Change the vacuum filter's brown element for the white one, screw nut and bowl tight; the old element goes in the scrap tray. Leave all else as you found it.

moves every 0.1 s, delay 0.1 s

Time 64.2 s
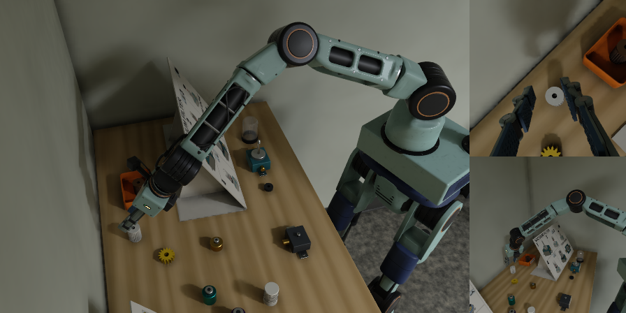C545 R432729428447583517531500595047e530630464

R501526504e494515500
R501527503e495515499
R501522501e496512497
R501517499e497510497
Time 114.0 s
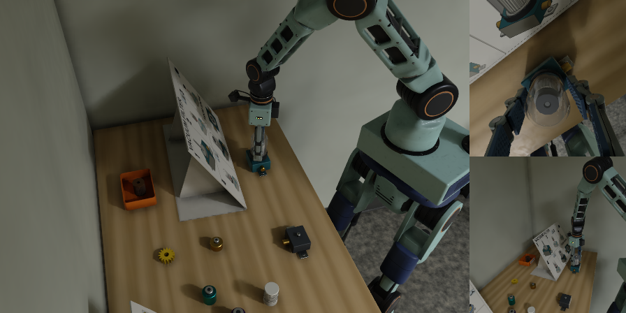C545 R518734496500600500516500599063e555595457

R500500499499487500500
R500500500499473500500
R500500501500459500500
R500500500500451500500
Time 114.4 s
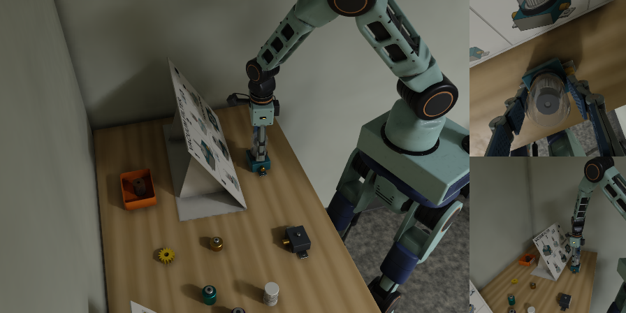C545 R518734496500600500488500599063e555594459

R500500499499447500500
R500500500499446500500
R500499500500446500500
R500500500500446500500e506496521
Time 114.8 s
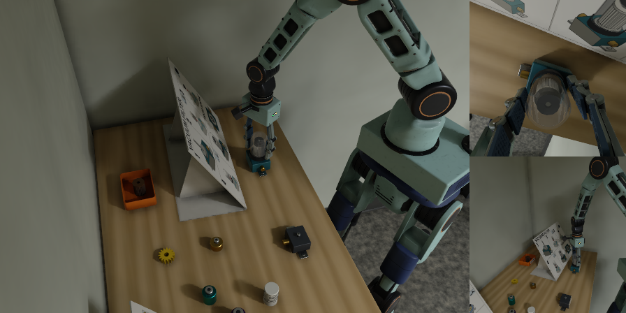C545 R518734496500600500420500560063e558592467

R500500500499446500500
R500500501499447500500
R500499500500447500500
R501500499500447500500
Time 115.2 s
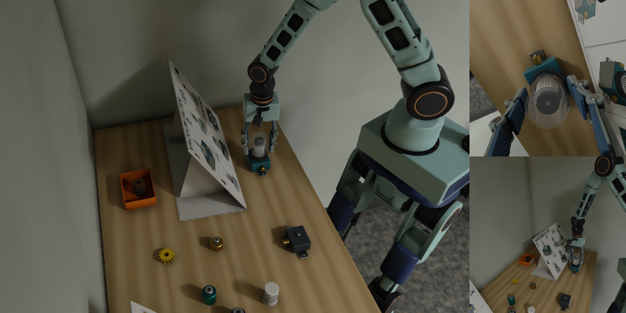C545 R518734497500600500401500483063e560590475

R501500500499447499500
R500500500499446499500
R500500500500446500500
R500500500500446500500
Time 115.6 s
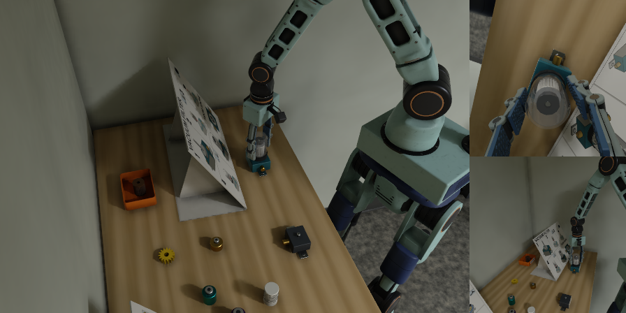C545 R518734496500600500445500417063e563590482

R500500500500447500500
R500500500499446500500
R501500500499446500500
R500500500500447500500e506503521
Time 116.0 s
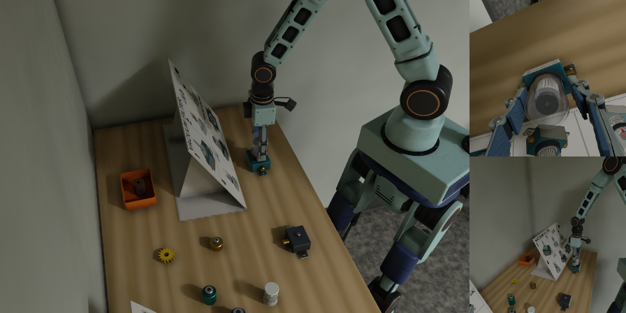C545 R518734496500600500523500403063e565590489

R500500500500446500500
R500500500500446500500
R500500500500447500500
R500500500500447500500
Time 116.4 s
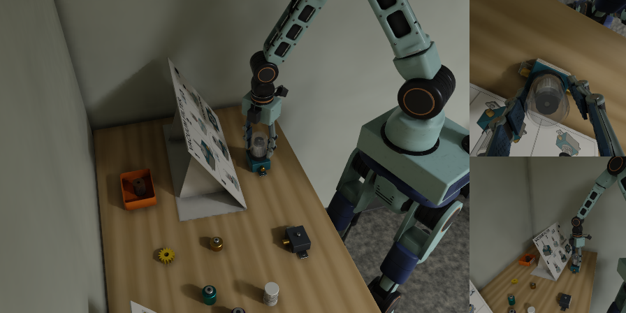C545 R519734496500600500587500450063e568591498

R500500500500447500500
R501500500500446500500
R500500500500446500500
R500500500500447500500
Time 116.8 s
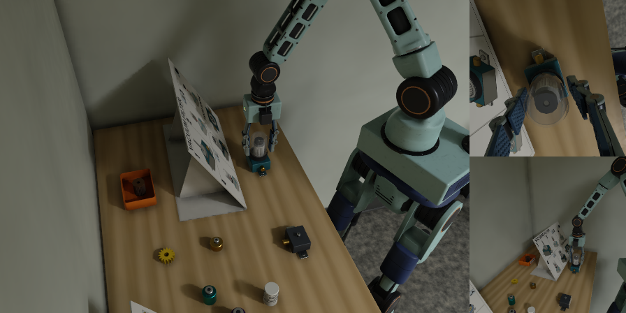C545 R519734496500600500596500529063e570593505

R500500500500447500500e507510523
R501500500500446500500
R500500500500447500500
R500500500500448500500
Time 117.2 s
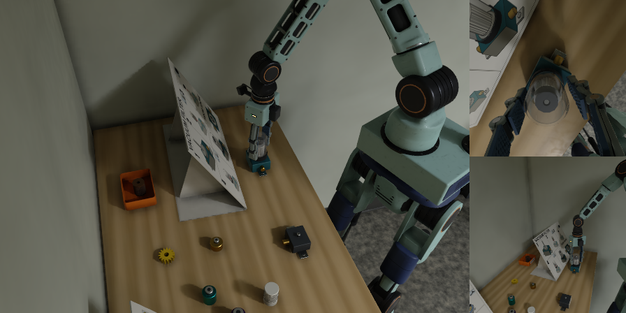C545 R519734497500600500545500589063e573597514

R500500500500455500500
R500500500500465500500
R500500500500481500500
hold
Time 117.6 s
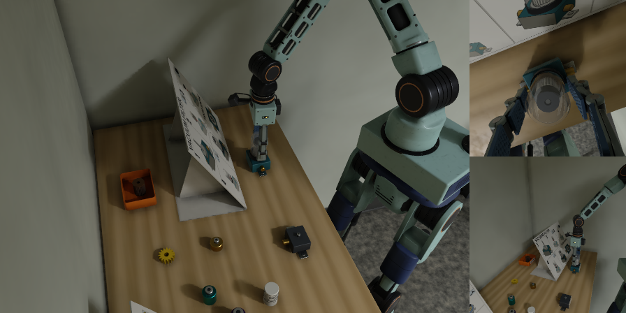C545 R519734497500600500486500599063e575601521

R500500500
hold
R500500500500500500460
R500500500500500500460
R500500500500500500460
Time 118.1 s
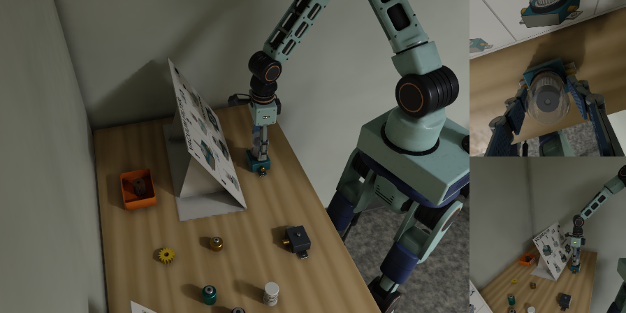C545 R519734497500600500485500599062e575602521

R500500500500500500460
R500500500500500500490
R500500500500500500490
R500500500500502500490
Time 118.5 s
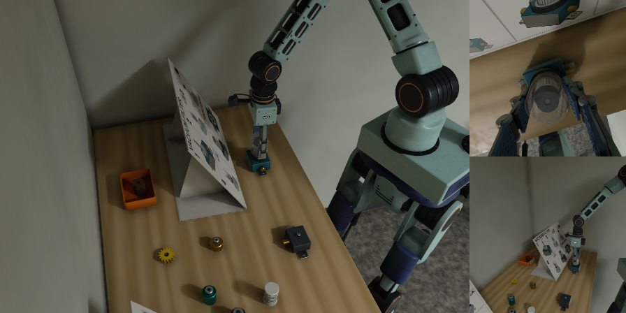C545 R519734497500600500485500599050e575602521

R500500500500513500500
R500500500499527500500
R500500500499541500500e496493489
R500500500499550500500
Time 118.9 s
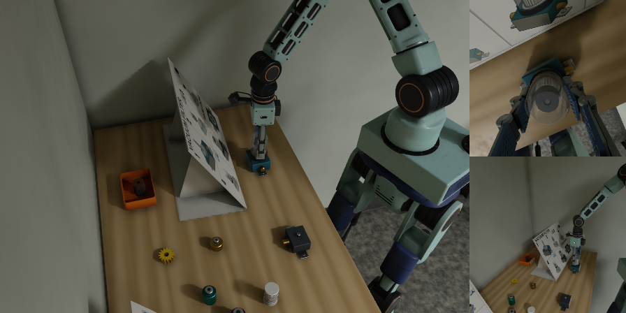C545 R519734497500600500505500600049e575600519

R500500500499553500500
R500500501499553500500
R500500501500554500500
R500500501500555500500
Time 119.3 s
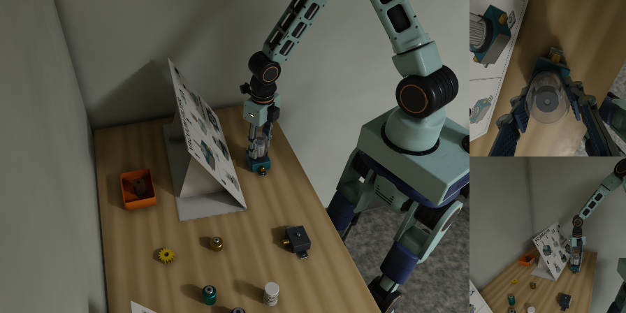C545 R519734496500600500573500568049e572596511

R501500501500555500500
R501500502500554500500e496494484
R501500502500554500500
R502500502500554500500
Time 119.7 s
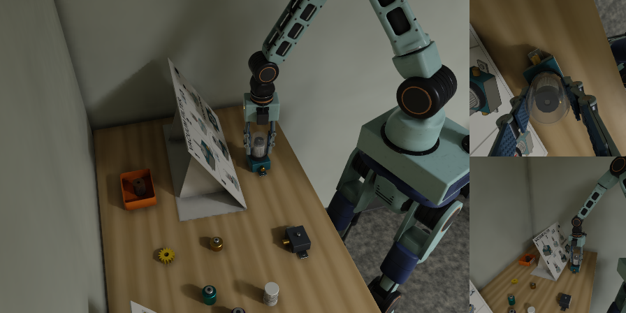C545 R518734496500600500600500493049e569593503

R502501502501554500500
R502501502501554500500
R503501502501554499500
R503501501501554499500
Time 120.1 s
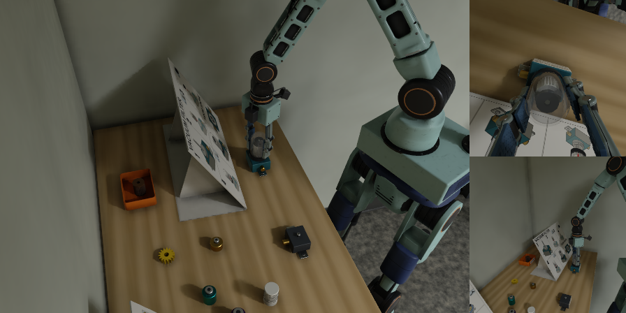C545 R518734496500600499563500422049e567591496

R503501501501554499500
R503501501501553499500
R503501500501554499500e496499484
R503501500500555499500
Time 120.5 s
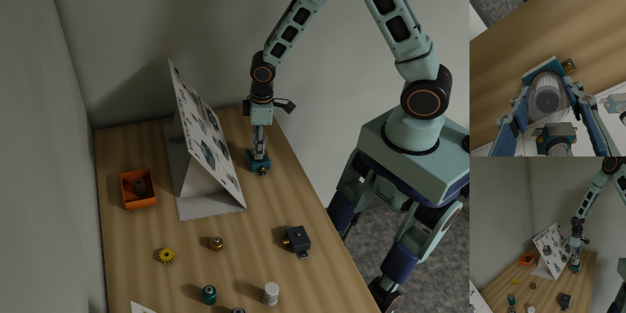C545 R518734497499600500488499401049e564590487

R503501500500554499500
R503501500500554499500
R503501499500555499500
R503501499500554499500
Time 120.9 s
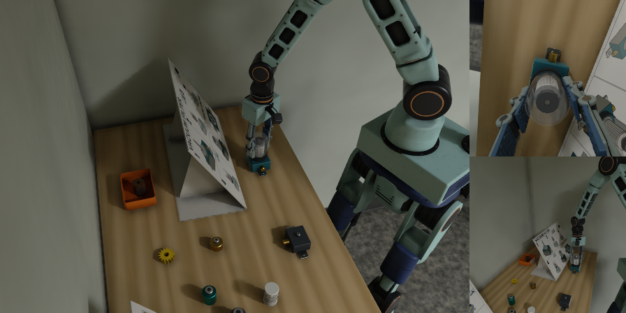C545 R518734497499600500419499441049e562589481

R502501499500554499500
R502501499500554499500
R502501499500553499500
R501501499500553499500
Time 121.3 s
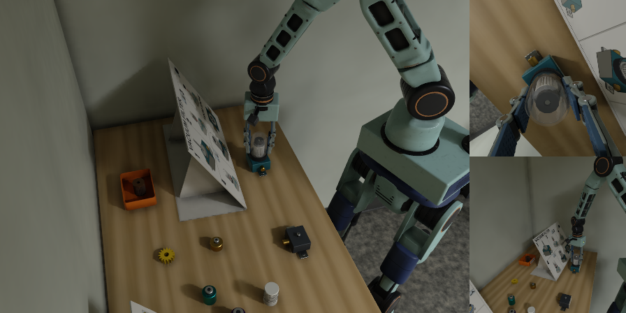C545 R518734497500600500402500519049e560590473

R501501499500554499500
R501501499500554499500e494505483
R500501499500553499500
R500501500500553499500
